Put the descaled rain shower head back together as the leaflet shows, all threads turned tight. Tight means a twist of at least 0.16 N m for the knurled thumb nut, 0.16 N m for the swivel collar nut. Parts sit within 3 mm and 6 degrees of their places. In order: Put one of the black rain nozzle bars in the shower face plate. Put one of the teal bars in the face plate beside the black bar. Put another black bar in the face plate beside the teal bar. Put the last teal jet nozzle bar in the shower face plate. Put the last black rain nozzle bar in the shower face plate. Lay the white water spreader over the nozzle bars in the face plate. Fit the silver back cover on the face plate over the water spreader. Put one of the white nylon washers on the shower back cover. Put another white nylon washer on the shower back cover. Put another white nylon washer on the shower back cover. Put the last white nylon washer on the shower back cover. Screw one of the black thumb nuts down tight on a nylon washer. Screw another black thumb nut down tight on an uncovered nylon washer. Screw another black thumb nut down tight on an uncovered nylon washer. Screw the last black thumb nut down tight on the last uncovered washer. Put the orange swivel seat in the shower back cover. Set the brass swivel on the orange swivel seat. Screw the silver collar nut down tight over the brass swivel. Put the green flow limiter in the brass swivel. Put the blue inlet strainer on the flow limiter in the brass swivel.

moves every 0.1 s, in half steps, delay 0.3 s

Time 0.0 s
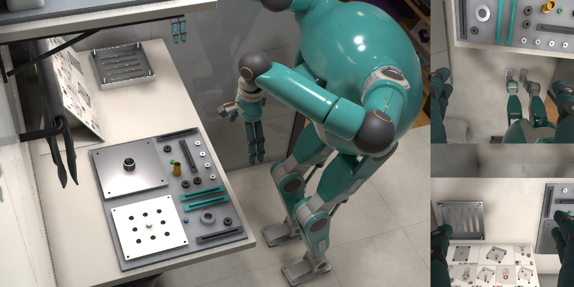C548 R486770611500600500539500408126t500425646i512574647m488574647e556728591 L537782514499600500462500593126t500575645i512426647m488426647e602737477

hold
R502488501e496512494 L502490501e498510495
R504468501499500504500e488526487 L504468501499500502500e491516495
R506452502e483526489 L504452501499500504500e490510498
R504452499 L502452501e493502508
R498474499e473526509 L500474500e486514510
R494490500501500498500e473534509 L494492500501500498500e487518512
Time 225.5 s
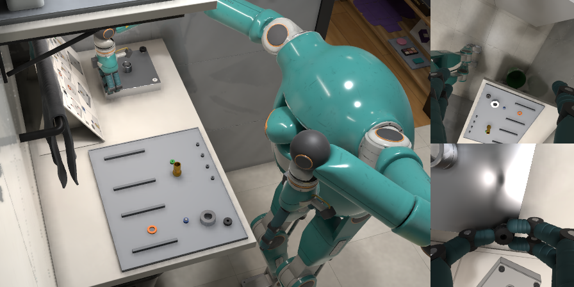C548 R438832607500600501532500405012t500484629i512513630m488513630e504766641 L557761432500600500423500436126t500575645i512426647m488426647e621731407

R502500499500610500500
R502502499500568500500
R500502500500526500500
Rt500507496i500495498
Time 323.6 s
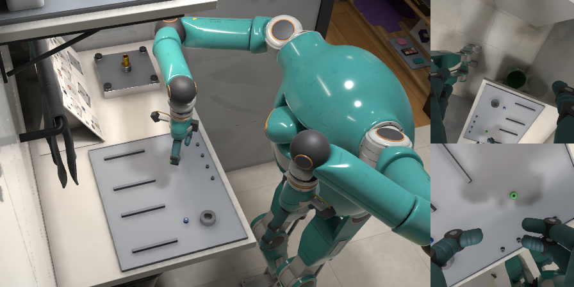C548 R500820524500600500513499599044t500469630i512530631m488530630e486772596 L557761432500600500423500436126t500575645i512426647m488426647e622731407

R553530392500450500500
R549532398500452500500
R538534419497466499500
R524532446497482499500
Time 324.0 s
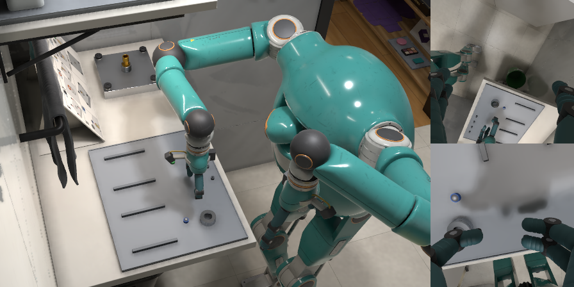C548 R510825503500600500480500598044t500469630i512530631m488530630e487775577 L557761432500600500423500436126t500575645i512426647m488426647e621731407

R513522473
hold
hold
hold
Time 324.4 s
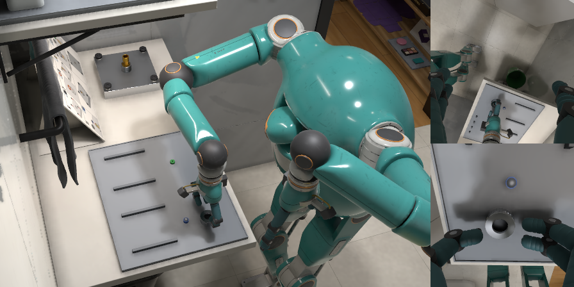C548 R517832488500600501459500591044t500469630i512530631m488530630e493778559 L557761432500600500423500436126t500575645i512426647m488426647e621731407

hold
hold
R500514500
R500528500
R501534502
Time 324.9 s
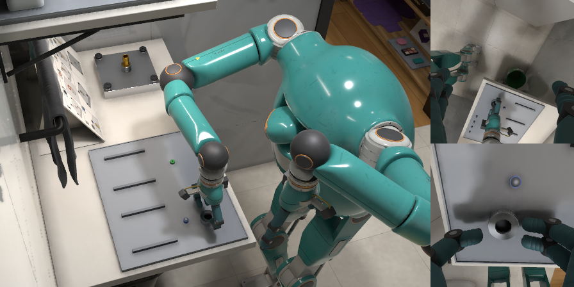C548 R518832488500600500459500591044t500469630i512530631m488530630e493779558 L557761432500600500423500436126t500575645i512426647m488426647e621731407

R503528501
R502516499
hold
R500500500
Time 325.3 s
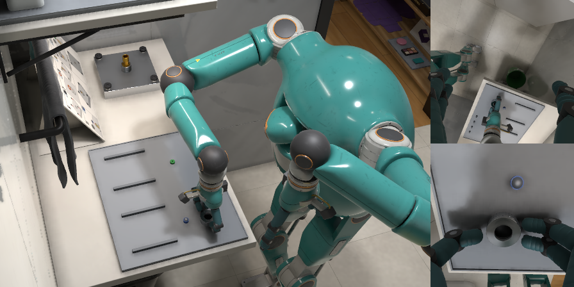C548 R518838488500600500459500591044t500469630i512530631m488530630e494782559 L557761432500600500423500436126t500575645i512426647m488426647e621731407

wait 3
Rt500506500i500495500m500495500
hold
Ri500495500m500495500
Rt500498500i500498500m500500501
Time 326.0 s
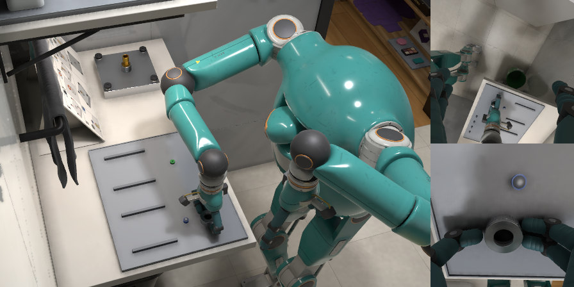C548 R518839488500600500459500591044t500469630i512530631m488530630e494782559 L557761432500600500423500436126t500575645i512426647m488426647e621731407

Rt500501499i500498499m500498499
Rt500505497i500496498m500496498
Rt500508496i500494497m500494497
hold
R500492500t500507498i500493498m500493498
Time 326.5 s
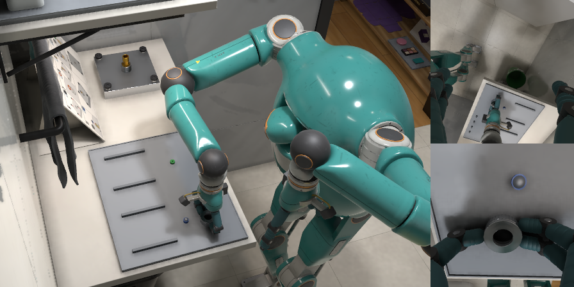C548 R518839488500600500459500591036t500473629i512526631m488526630e494782559 L557761432500600500423500436126t500575645i512426647m488426647e621731407

R500480500
R491466516501496502500
R479458545500488500500
R464458574500480500500
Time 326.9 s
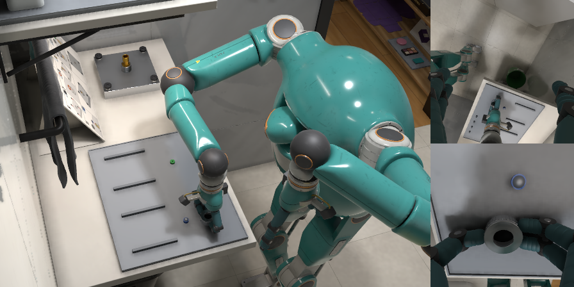C548 R518838488500600500459500591034t500474629i512525630m488525630e494782559 L557761432500600500423500436126t500575645i512426647m488426647e621731407

R455466594500474500500
R450470605502472499500
R449474607502472499500
R448474610502470499500
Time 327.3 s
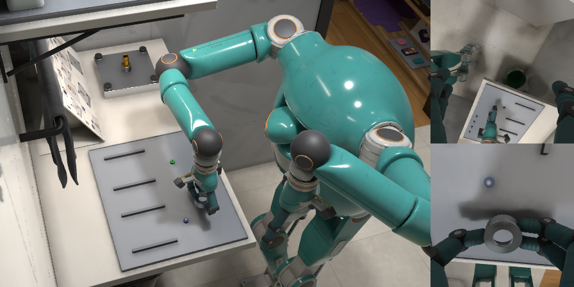C548 R512829499500600500449500586034t500474629i512525630m488525630e489777567 L557761432500600500423500436126t500575645i512426647m488426647e621731407

R448478610502470499500
R448478610502470499500
R450480609502472499500
R448482610502470499500
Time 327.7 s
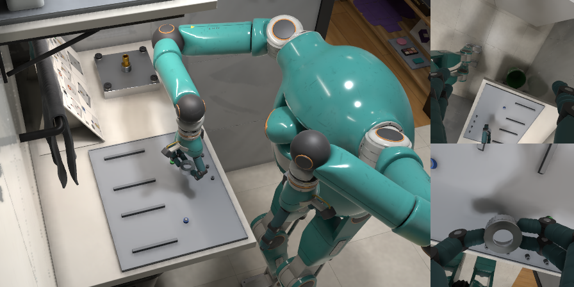C548 R500823525500600500430500571034t500474629i512525630m488525630e486771599 L557761432500600500423500436126t500575645i512426647m488426647e622731407

R448484610499470498500
R448484610500470500500
R449484607502470499500
R447486608502470499500
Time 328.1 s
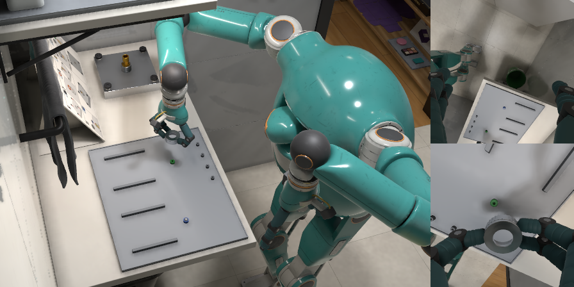C548 R490820546500600500417500556034t500474629i512525630m488525630e490766618 L557761432500600500423500436126t500575645i512426647m488426647e622731407

R447488608500470500500
R447488612500470500500
R449490612500470500500
R448490610501470502500
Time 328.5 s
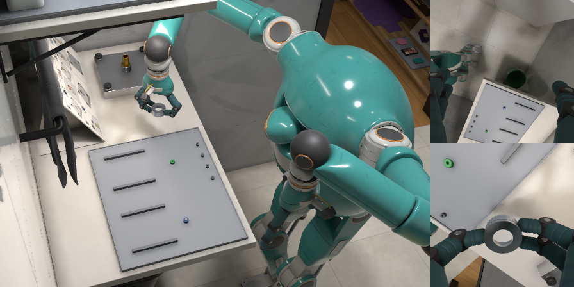C548 R479817570500600500407500537034t500474629i512525630m488525630e502758638 L557761432500600500423500436126t500575645i512426647m488426647e622731407

R446492611503470501500
R447494608502470499500
R447498608500470500500
R448500610500470500500
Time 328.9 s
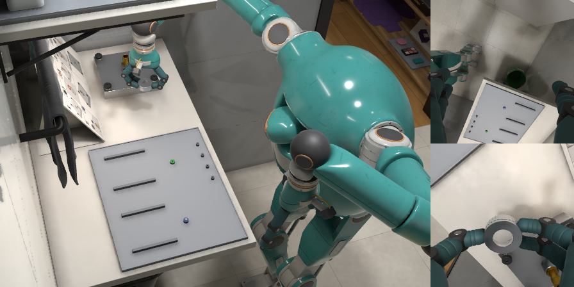C548 R467814594500600500401500516034t500474629i512525630m488525630e514750650 L557761432500600500423500436126t500575645i512426647m488426647e621731407

R449504612500470500500
R455512596501474502500
R465520571503484501500
R480518542502492499500
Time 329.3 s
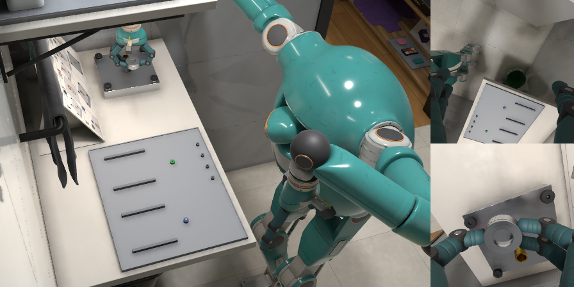C548 R454814620500600499400500492034t500474629i512525630m488525630e520746654 L557761432500600500423500436126t500575645i512426647m488426647e621731407

R492510518
hold
R501500497501500502500
hold
